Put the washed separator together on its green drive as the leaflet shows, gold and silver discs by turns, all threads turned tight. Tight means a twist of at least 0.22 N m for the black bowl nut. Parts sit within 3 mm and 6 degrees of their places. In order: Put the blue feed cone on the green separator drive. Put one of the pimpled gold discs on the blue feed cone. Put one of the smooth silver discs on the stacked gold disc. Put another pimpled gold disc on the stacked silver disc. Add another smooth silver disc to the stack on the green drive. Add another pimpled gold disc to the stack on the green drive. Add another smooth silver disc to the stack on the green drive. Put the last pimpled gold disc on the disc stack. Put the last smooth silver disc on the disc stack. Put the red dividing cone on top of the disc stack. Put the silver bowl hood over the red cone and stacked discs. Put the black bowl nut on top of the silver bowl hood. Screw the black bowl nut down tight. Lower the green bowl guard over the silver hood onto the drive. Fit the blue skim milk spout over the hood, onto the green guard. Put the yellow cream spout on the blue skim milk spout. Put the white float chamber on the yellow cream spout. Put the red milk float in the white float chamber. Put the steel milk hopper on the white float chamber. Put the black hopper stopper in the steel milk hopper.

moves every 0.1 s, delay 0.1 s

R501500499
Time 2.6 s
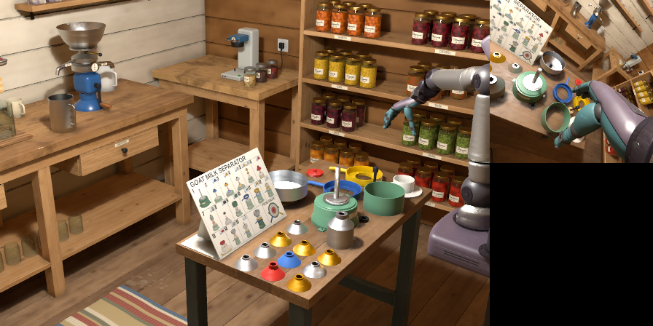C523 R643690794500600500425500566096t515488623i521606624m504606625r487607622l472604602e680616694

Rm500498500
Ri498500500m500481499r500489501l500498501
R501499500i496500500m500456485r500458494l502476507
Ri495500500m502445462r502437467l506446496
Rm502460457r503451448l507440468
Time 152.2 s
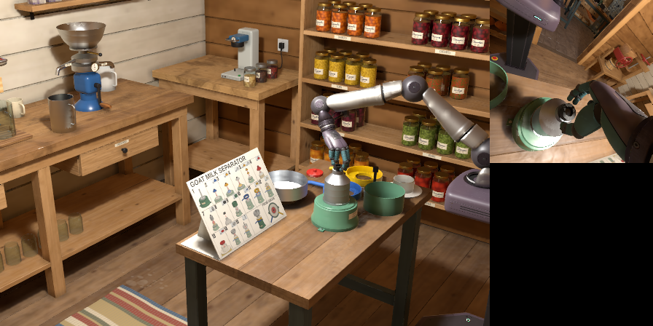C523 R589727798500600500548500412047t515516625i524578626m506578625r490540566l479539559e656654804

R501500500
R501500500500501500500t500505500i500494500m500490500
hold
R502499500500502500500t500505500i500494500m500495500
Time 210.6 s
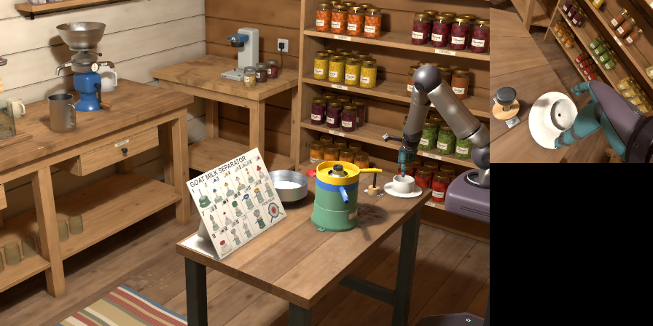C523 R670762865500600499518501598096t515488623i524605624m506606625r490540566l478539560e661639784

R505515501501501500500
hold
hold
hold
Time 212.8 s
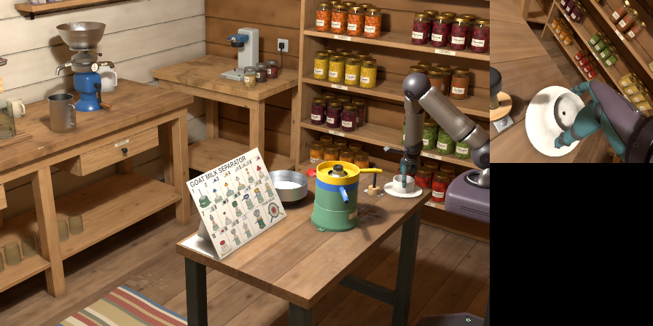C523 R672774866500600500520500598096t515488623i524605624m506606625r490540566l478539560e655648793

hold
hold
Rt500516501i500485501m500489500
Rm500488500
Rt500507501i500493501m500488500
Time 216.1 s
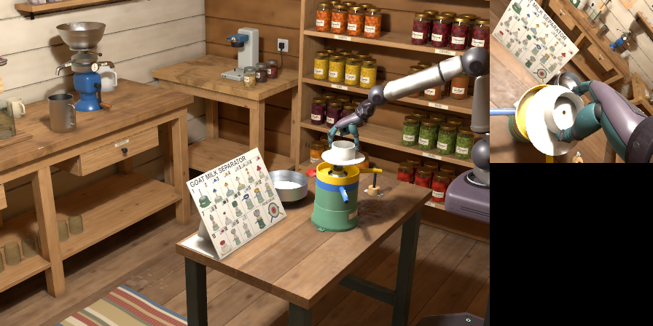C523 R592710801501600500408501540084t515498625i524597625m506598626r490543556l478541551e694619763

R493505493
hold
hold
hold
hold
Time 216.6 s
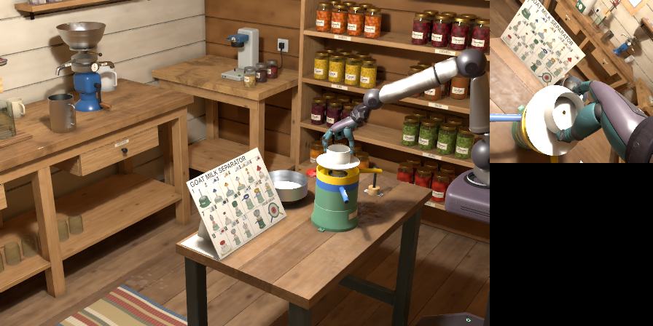C523 R589711798500600500407500537084t515498625i524597625m506598626r490543556l478541551e690620763

Rt500521501
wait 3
R502507499500500499500
R503514498501500499500
R502517498
R502513499
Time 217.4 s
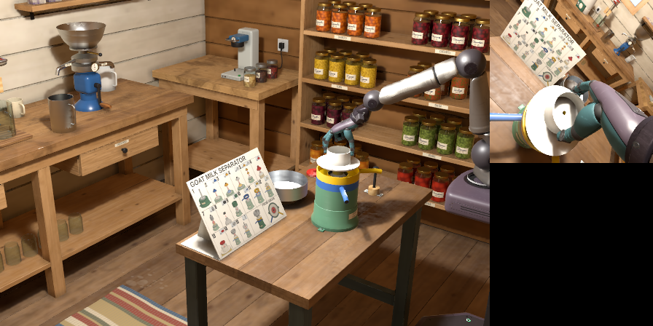C523 R589714797501600500407501537084t514498624i524597625m506598626r490543556l478541551e689620763

R502510500
R502508501
hold
hold
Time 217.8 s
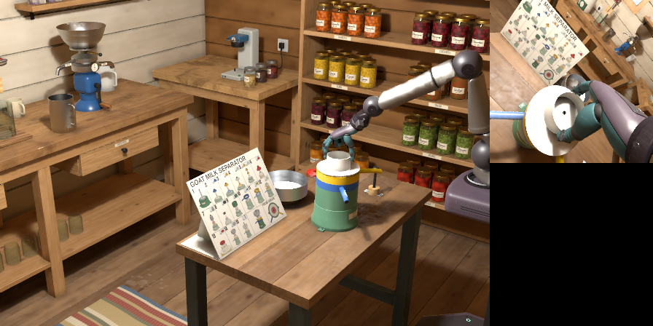C523 R589719797501600501407501537084t514498624i524597625m506598626r490543556l478541551e686621763

hold
R502499500
hold
Rt501516501i499490501m500493500
Rt500505501i500497501m500498500
Rt500499500i500501500m500501500
R501498500t500497500i500503500m500503500
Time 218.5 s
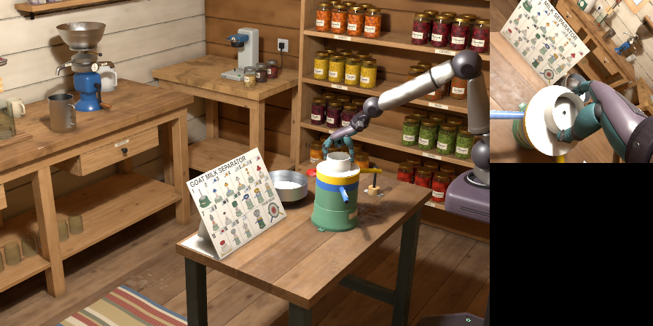C523 R589719797501600501407501537085t514498624i524597625m506598625r490543556l478541551e686621763

Rt500496500i500505500m500505500
R501497500t500493499m500507500r500498504l500500503
R502496500t501495499i500504500m500504500l500499503
R502488501m500501500r500498507l501498506
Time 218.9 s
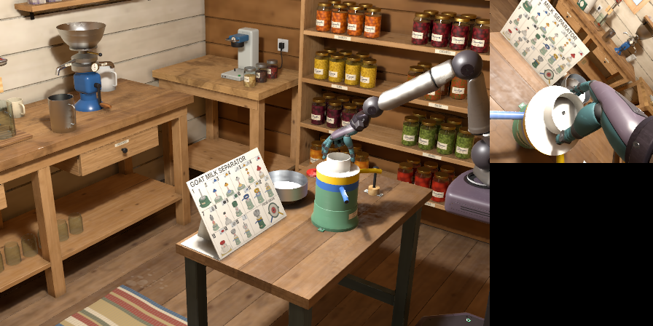C523 R589719797501600501407501537096t514492624i524603625m506603626r490543557l478541552e686621763

R502479505r500500504l501499503
R500480522r500500504l500500503
R499487541i500501500l500500502
R499495554r500500502
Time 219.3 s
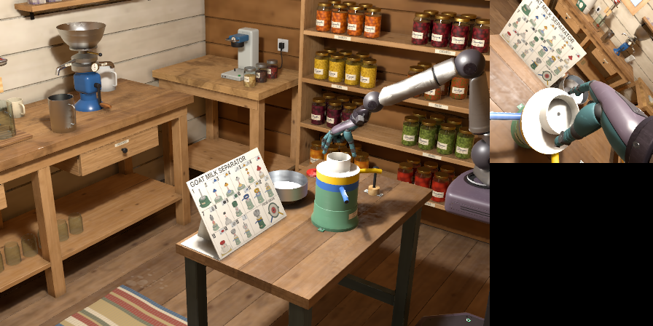C523 R589713799501600501407500537096t515489623i524603625m506605626r490541563l478540557e688620763

R499498554r500500502l501500501
R500499544500500500500l501500501
R500499531r500499501
R501499516
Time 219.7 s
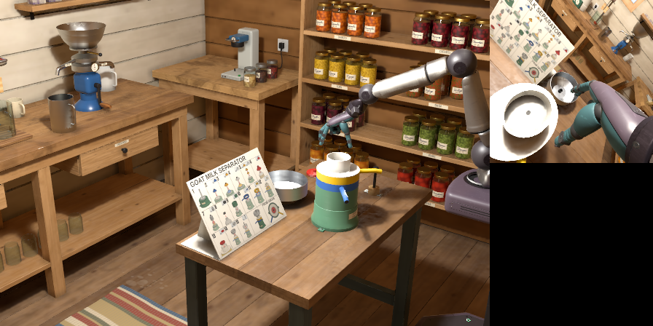C523 R588712818501600501407501537096t515489623i524604625m506605626r490541566l479540559e684622772

R501499507
hold
hold
hold
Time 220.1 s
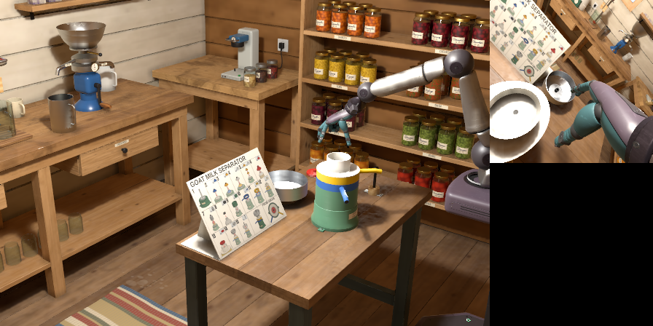C523 R588712822501600501407501537096t515489623i524604625m506605626r490540566l479540559e683623774

B504497499
B513490498
B525481497
B531475496
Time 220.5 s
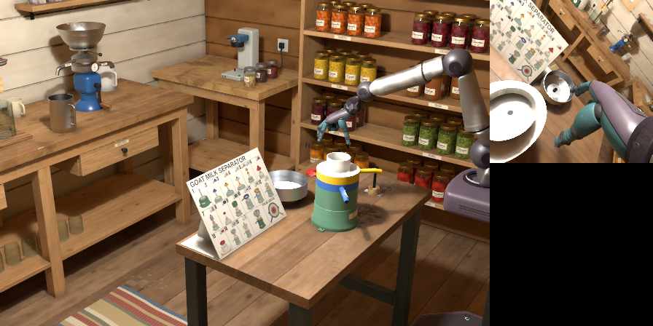C523 R587712826501600502407501537096t515489623i524604625m506605626r490540566l479540559e682623777

B529476496
B519485497
hold
hold
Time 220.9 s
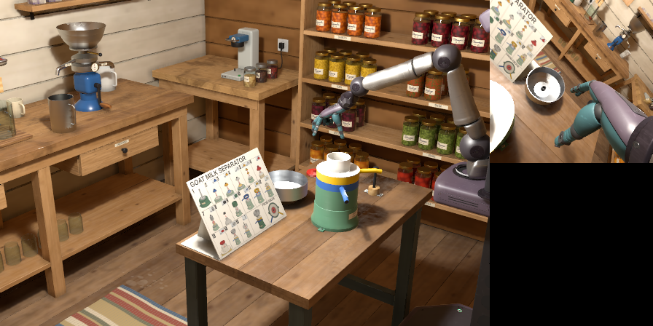C523 R584713843502600501408501538096t515489623i524604625m506605626r490540566l479540559e679623792

hold
hold
hold
hold
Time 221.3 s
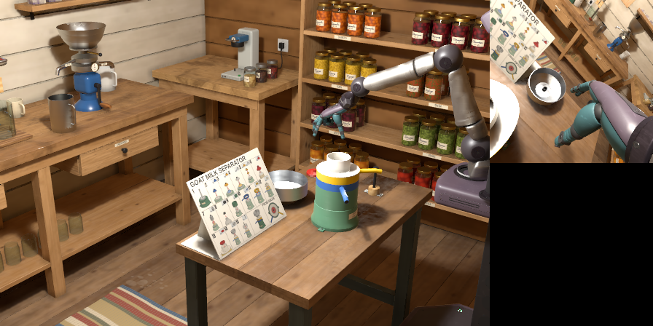C523 R584712841501600501408501538096t515489623i524604625m506605626r490540566l479540559e679623791

hold
hold
R501508512500501500500t500514501i500489501m500490500
R500519525500502500500t500515501i500487501m500489500
R499533542500504500500t500513501i500489500m500489500
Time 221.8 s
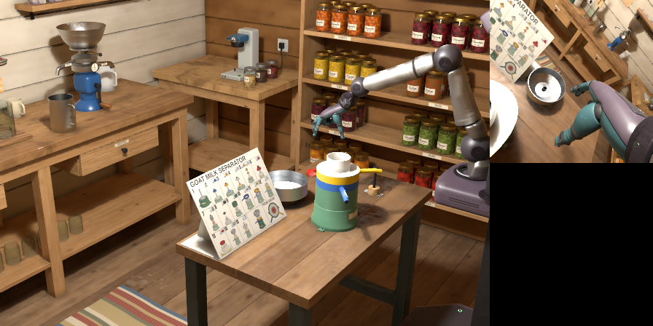C523 R584713842501600501408501538094t515493624i524601626m506602626r490540566l479540559e679623792

R498542551500506501500t500511500i500491499m500489500
R499547558500508501500t500512500i500491500m500488500
R499549560500509501500t500512500i500489500m500488500
R499549561500509501500t500510500i500488500m500488500
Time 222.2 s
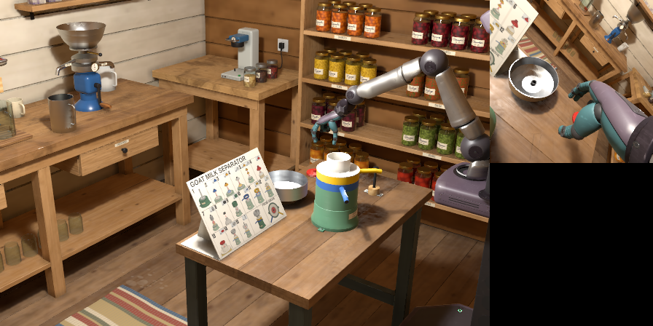C523 R583727859502600501410501544060t515510625i524585626m506586626r490540566l479540559e669630803

R499549561500510501500t500509500i500488500m500487500
R499548561500510501500t500509500i500494500m500492500
R499549560500510501500t500503500i500494500m500494500
R499549560500509501500i500498500m500499500
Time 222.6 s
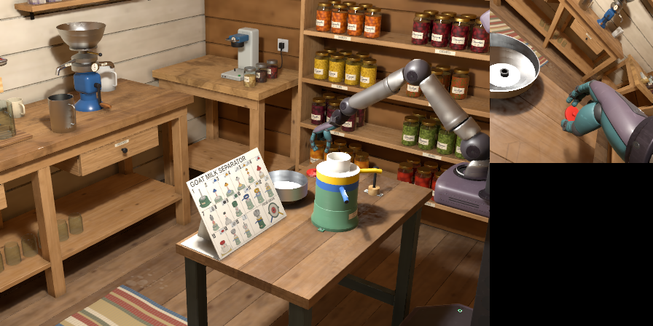C523 R582745881501600500416501555034t515522625i524571626m506571626r490540566l479540559e660644818

R498549559500508501500t500505499i499495499m500496499
R498546554501507501500t500501499i500498499m500499499
R499543546501506501500t500501500i500499500m500499500
R500536530501504501500
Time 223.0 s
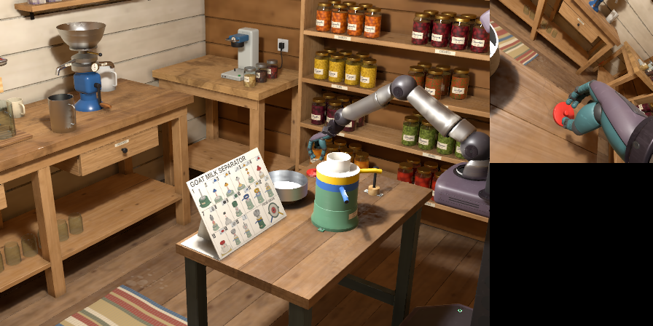C523 R581763903501600499423501563026t515526624i523567625m506568625r490540566l479540559e653663832

R500528515
R500516504501501501500
hold
hold
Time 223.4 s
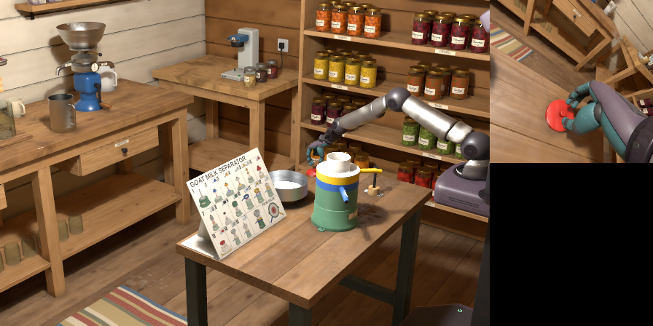C523 R581774911500600500425500566028t515525625i524568626m506568625r490540566l479540559e652675837

hold
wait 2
R500499499
hold
hold
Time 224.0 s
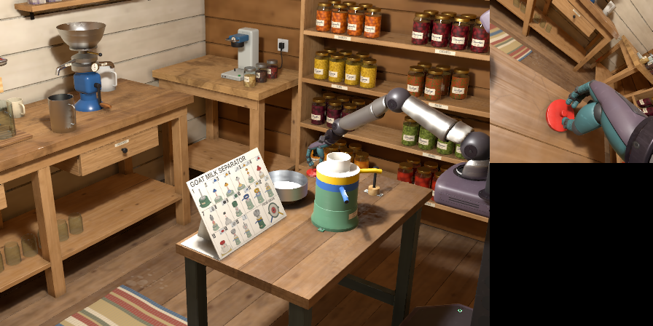C523 R581775911500600500425500566028t515525625i524567626m506568625r490540566l479540559e652675837

hold
R501504499
R501510499
R501513499
R501511500
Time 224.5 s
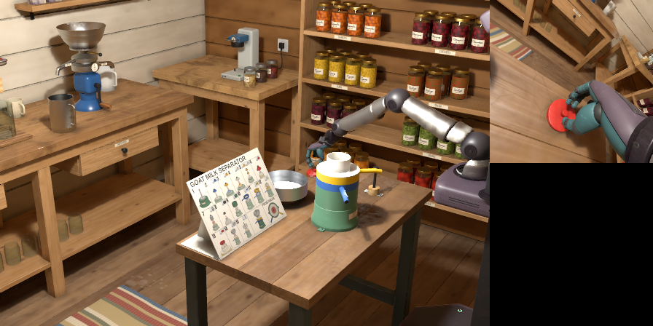C523 R581777910500600500425500566028t515525625i524567626m506568625r490540566l479540559e651676838

R501507500
hold
hold
hold
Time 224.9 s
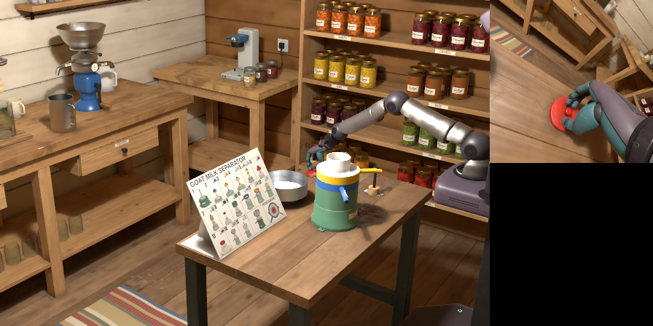C523 R581780910500600500425500566028t515525625i524567626m506568625r490540566l479540559e651678838

Rt500506500i500495500m500495500
hold
Rt500506500i500494500m500494500
Rt500505500i500494500m500494500
Rt500505500i500494500m500494500
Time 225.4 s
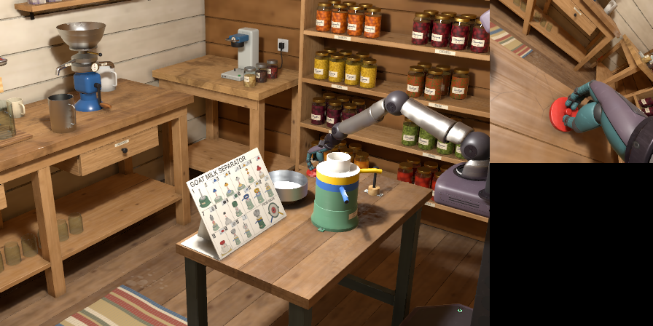C523 R581780910500600500425500566017t515531625i524562626m506563626r490540566l479540559e651678838

Rt500505500i500495500m500495500
Rt500503499i500498499m500498499
Rt500509496i499497498m500496497r500500498l500500499
R501497499t501514494i499495497m499494496r500500497l500500497
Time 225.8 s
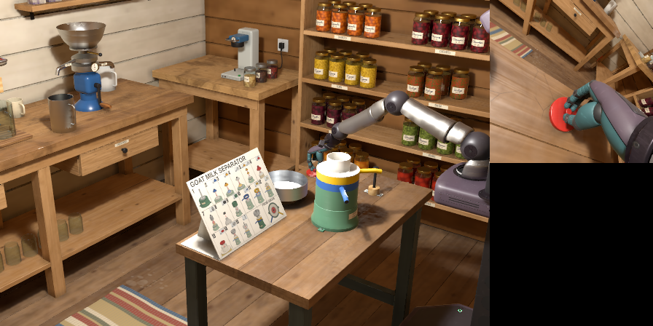C523 R581780910500600500425500566009t515534625i524557626m506559626r490540566l479540559e651678838

R501486499t501511496i499496498l501500497
R501471496500499500500t500508498i499497499m500495498r500500497
R502458483500496500500t500507498r500500497l501501498
R503450466500494500500l500500498
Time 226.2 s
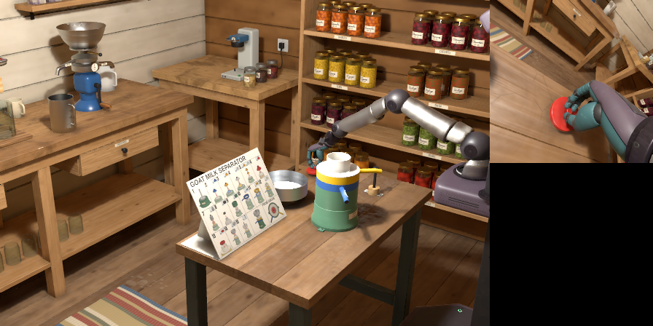C523 R581776910500600500425500566007t516536624i524557625m506559625r490540563l479540556e652675837

R504448452500492500500r500500497l500500498e512444472
R505449445499491499500t500508498l500500498
R505451443499490499500t500510497i499496499m499494497r500501497l500501498
R505451442499489500500t500511496l500501498
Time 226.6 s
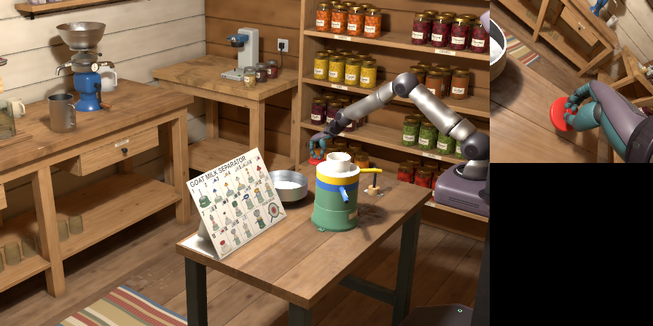C523 R582755893500600500419500558008t516535624i523557625m506559625r490540559l479540553e658651826

R505451442500488500500t500512496i499495498m500493497r500501498
R505451442500488500500r500501499l500501499
R505452443499487499500r500501499l500501499
R505452443499487499500r500501499
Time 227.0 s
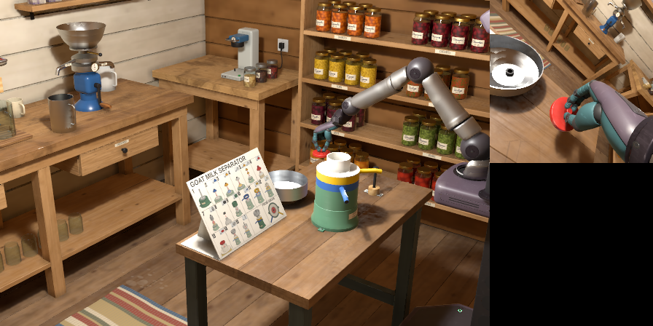C523 R583740874500600501412499547007t516536624i523557625m506559625r490541557l478541552e665638817

R505451443499487500500
R505451443500487500500
R505452443499488500500r499501499
R505455441499488500500
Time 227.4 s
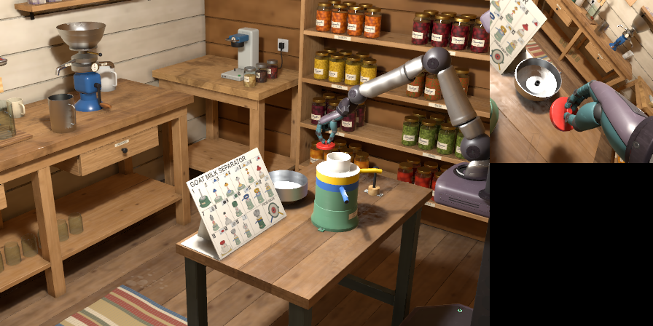C523 R585723854500600500405500532007t516536624i523557625m507559625r490542556l478542551e676627805

R505460438499488500500
R506466435500488499500t499509497i499497499m499494497r500501500
R506475431500489499500t500510497i499496499m499493497
R506484429500490500500t499507498i500498500m500495498
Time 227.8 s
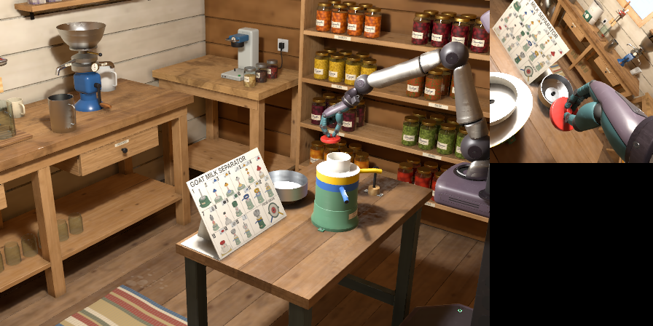C523 R586708831500600500402500518007t515536624i523557625m506559625r490543556l478542551e687620794

R507493430499491500500i500497499
R506498436499492500500m500494498
R505503451
R504507468500497500500
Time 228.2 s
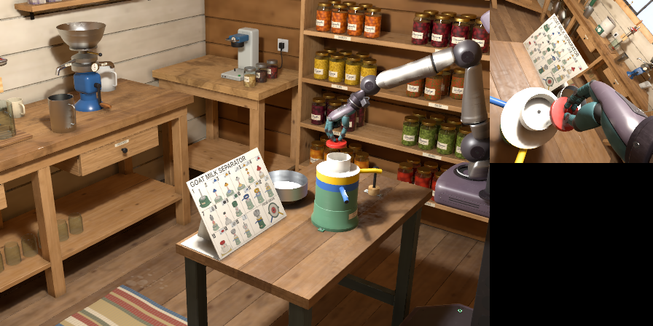C523 R588704806500600500400500506007t515535624i524556625m506559625r490543556l478542551e695617787

R503507484500498500500
hold
hold
hold
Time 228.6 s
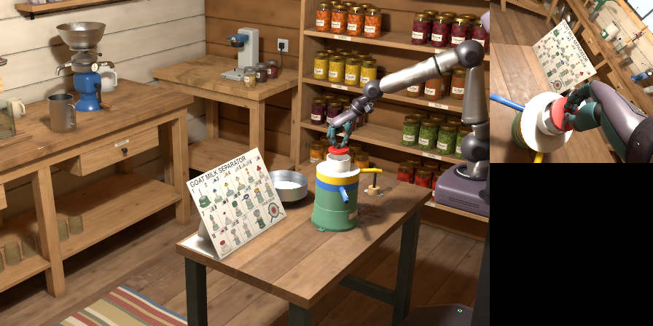C523 R589706797500600500400500503007t515535624i524556625m506559625r490543556l478542551e695617786

hold
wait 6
R502499501i499499500m500494497
hold
hold
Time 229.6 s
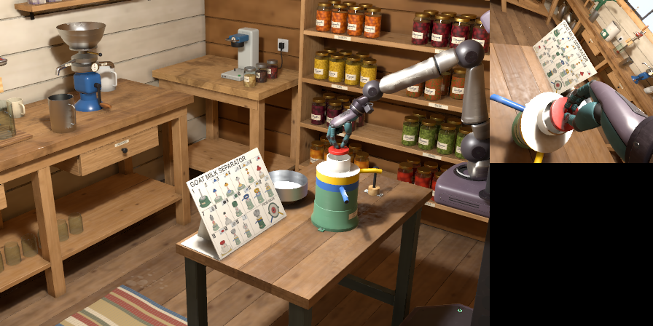C523 R589706798500600500400500503008t515535624i523557625m506559625r490543556l478542551e695617786

hold
R503505499503500503500
R504511497506500505500
R505515497505500505500
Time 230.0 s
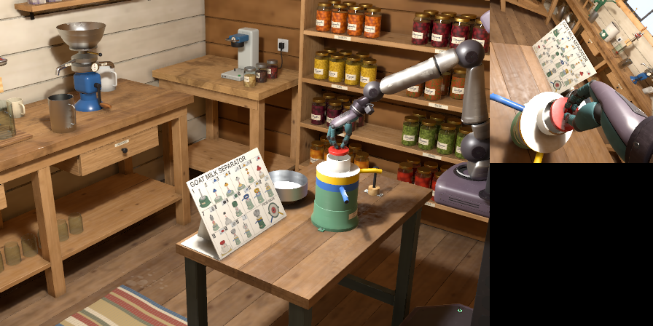C523 R589708798499600502400498503008t515535624i523557625m506559625r490543556l478542551e695617786

R503516499503500503500
R502518501
R501520500
R502518500
